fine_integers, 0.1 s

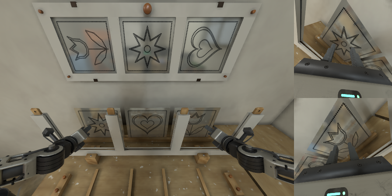R 489 -338 959, 91 -1 -41, -25 -81 -53, 31. L 473 325 967, 88 14 -45, 36 -81 46, 47. Base. Head 0 32. Camera 130 0 1379, 85 0 -52, 0 -100 0
48876,-33841,95929,-22791,7467,-14792,3070,47279,32546,96660,23658,8622,15256,4653,0,0,0,5,5519

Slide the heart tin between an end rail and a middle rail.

49857,-32711,96637,-22752,8689,-12935,3070,48846,31047,97725,23818,10032,13349,4653,-18,0,-1,5,5526
